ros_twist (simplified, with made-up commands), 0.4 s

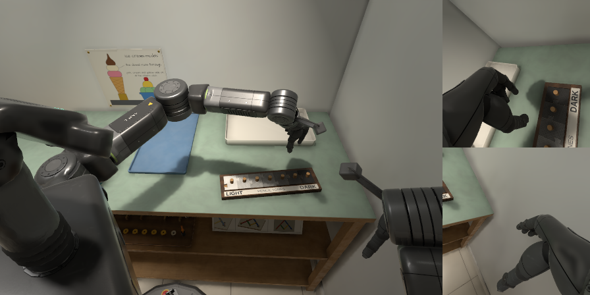R 544 -234 236, 0 0 -100, 100 0 0, 96, tips 15 -12 123, 21 106 124, 4 106 125, -13 107 122, -28 104 102. L 662 112 156, 0 1 -100, -97 -23 0, 26, tips 15 -18 125, 15 -75 126, 7 -43 74, -10 -40 66, -21 -39 59. Base. Camera 165 -251 693, 37 63 -69, 85 -53 -3

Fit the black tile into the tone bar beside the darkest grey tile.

right_twist: {linear: {x: 0.000, y: 0.001, z: 0.000}, angular: {x: 0.00, y: 0.00, z: 0.00}}
right_gripper: {position: 0.096}
right_thumb: {thumb_x: 0.000, thumb_y: 0.000, thumb_z: 0.000}
right_index: {index_x: 0.000, index_y: 0.000, index_z: 0.000}
right_middle: {middle_x: 0.000, middle_y: 0.000, middle_z: 0.000}
right_ring: {ring_x: 0.000, ring_y: 0.000, ring_z: 0.000}
right_little: {little_x: 0.000, little_y: 0.000, little_z: 0.000}
left_twist: {linear: {x: -0.156, y: 0.203, z: 0.009}, angular: {x: -0.02, y: -0.01, z: -0.80}}
left_gripper: {position: 0.026}
left_thumb: {thumb_x: 0.000, thumb_y: 0.000, thumb_z: 0.000}
left_index: {index_x: 0.000, index_y: 0.000, index_z: 0.000}
left_middle: {middle_x: 0.000, middle_y: 0.000, middle_z: 0.000}
left_ring: {ring_x: 0.000, ring_y: 0.000, ring_z: 0.000}
left_little: {little_x: 0.000, little_y: 0.000, little_z: 0.000}
cmd_vel: {linear: {x: 0.000, y: 0.000}, angular: {z: 0.000}}
